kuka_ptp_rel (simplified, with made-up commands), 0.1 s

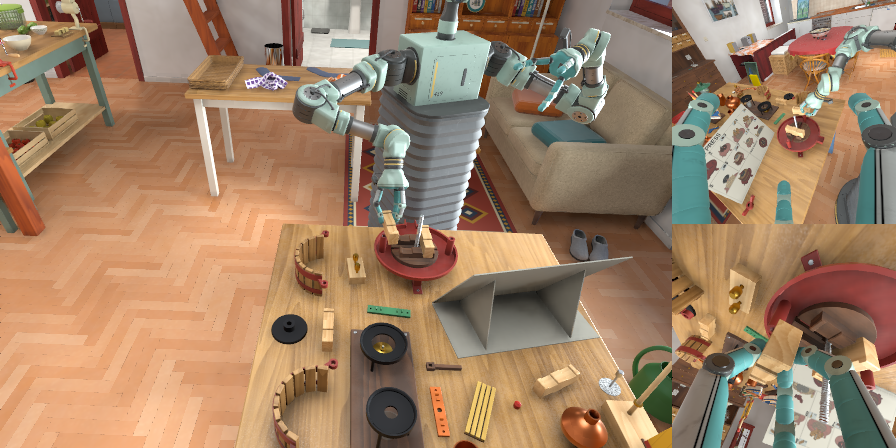R joints 79 70 -104 132 62 -87 27, 449 -364 165, 50 -17 -85, 30 95 -2, 23, tips 0 -31 152, 12 7 147, -11 8 147. L joints 63 39 -18 125 -105 89 -96, 424 77 541, 23 -92 -32, -90 -32 28, 142, tips 0 82 147, 71 -41 147, -71 -41 147. Torso joints 424. Base. Camera 1367 -900 940, -74 28 -61, 34 94 3

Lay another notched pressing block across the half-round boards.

R: PTP_REL {A1 -0.72, A2 -2.95, A3 -0.50, A4 -0.73, A5 0.54, A6 -2.68, A7 4.61}
R: GRIP(8.1)
